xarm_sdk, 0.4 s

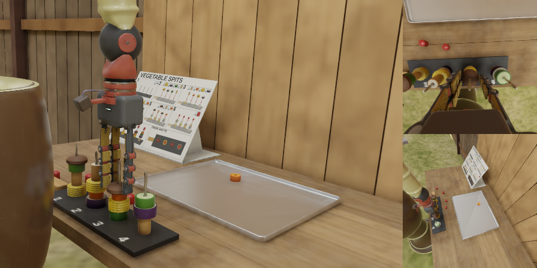R 328 -76 96, 0 0 -100, -1 -100 0, 46. Base. Camera -137 -728 372, 72 66 -21, 69 -73 5
arm.set_servo_cartesian([327.9, -75.6, 96.4, -179.7, -0.1, -0.7])
arm.set_gripper_position(295)
base.move(0.0, 0.0, 0.0)

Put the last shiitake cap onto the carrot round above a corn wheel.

arm.set_servo_cartesian([327.9, -75.3, 96.1, -179.8, -0.1, -0.7])
arm.set_gripper_position(380)
base.move(0.2, -0.1, 0.0)
